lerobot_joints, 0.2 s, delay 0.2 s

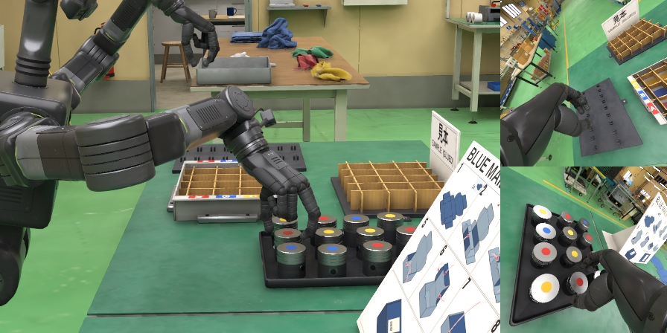R joints 125 63 -105 120 -117 95 -83, 508 -333 51, 2 -2 -100, 73 -68 2, 58, tips 15 10 124, 24 83 125, 6 84 125, -10 40 66, -21 39 60. L joints 130 69 -69 109 92 -103 39, 441 334 258, 0 0 -100, -100 1 0, 13, tips 15 -32 124, 23 -61 125, 6 -61 125, -10 -40 65, -21 -39 60. Torso joints 149. Base. Camera 233 -1532 486, 17 95 -26, 98 -18 -2
{"right_j1.pos": 124.8, "right_j2.pos": 63.1, "right_j3.pos": -104.9, "right_j4.pos": 119.5, "right_j5.pos": -117.0, "right_j6.pos": 94.8, "right_j7.pos": -83.2, "right_grip.pos": 61, "right_thumb_x.pos": 15.2, "right_thumb_y.pos": 10.4, "right_thumb_z.pos": 124.4, "right_index_x.pos": 23.8, "right_index_y.pos": 83.5, "right_index_z.pos": 125.4, "right_middle_x.pos": 6.4, "right_middle_y.pos": 83.6, "right_middle_z.pos": 124.9, "right_ring_x.pos": -9.9, "right_ring_y.pos": 40.3, "right_ring_z.pos": 66.4, "right_little_x.pos": -21.4, "right_little_y.pos": 39.3, "right_little_z.pos": 59.8, "left_j1.pos": 130.5, "left_j2.pos": 69.2, "left_j3.pos": -68.6, "left_j4.pos": 109.3, "left_j5.pos": 91.7, "left_j6.pos": -103.0, "left_j7.pos": 39.4, "left_grip.pos": 14, "left_thumb_x.pos": 14.7, "left_thumb_y.pos": -32.4, "left_thumb_z.pos": 124.4, "left_index_x.pos": 23.3, "left_index_y.pos": -60.5, "left_index_z.pos": 125.1, "left_middle_x.pos": 6.2, "left_middle_y.pos": -61.1, "left_middle_z.pos": 125.3, "left_ring_x.pos": -9.6, "left_ring_y.pos": -40.2, "left_ring_z.pos": 65.5, "left_little_x.pos": -21.2, "left_little_y.pos": -39.0, "left_little_z.pos": 59.8, "t1.pos": 148.6, "forward.pos": 0.0, "left.pos": 0.0, "turn_left.pos": 0.0}

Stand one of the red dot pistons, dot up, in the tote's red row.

{"right_j1.pos": 124.2, "right_j2.pos": 63.1, "right_j3.pos": -105.1, "right_j4.pos": 119.7, "right_j5.pos": -117.5, "right_j6.pos": 94.4, "right_j7.pos": -82.7, "right_grip.pos": 59, "right_thumb_x.pos": 15.2, "right_thumb_y.pos": 13.2, "right_thumb_z.pos": 124.4, "right_index_x.pos": 23.7, "right_index_y.pos": 80.6, "right_index_z.pos": 125.4, "right_middle_x.pos": 6.3, "right_middle_y.pos": 81.1, "right_middle_z.pos": 124.8, "right_ring_x.pos": -9.9, "right_ring_y.pos": 40.3, "right_ring_z.pos": 66.5, "right_little_x.pos": -21.1, "right_little_y.pos": 39.3, "right_little_z.pos": 59.9, "left_j1.pos": 130.5, "left_j2.pos": 69.2, "left_j3.pos": -68.6, "left_j4.pos": 109.4, "left_j5.pos": 91.7, "left_j6.pos": -103.0, "left_j7.pos": 39.4, "left_grip.pos": 14, "left_thumb_x.pos": 14.8, "left_thumb_y.pos": -33.1, "left_thumb_z.pos": 124.4, "left_index_x.pos": 23.2, "left_index_y.pos": -60.5, "left_index_z.pos": 125.0, "left_middle_x.pos": 6.2, "left_middle_y.pos": -61.2, "left_middle_z.pos": 125.4, "left_ring_x.pos": -9.6, "left_ring_y.pos": -40.3, "left_ring_z.pos": 66.4, "left_little_x.pos": -20.8, "left_little_y.pos": -38.7, "left_little_z.pos": 59.2, "t1.pos": 148.7, "forward.pos": 0.0, "left.pos": 0.0, "turn_left.pos": 0.0}
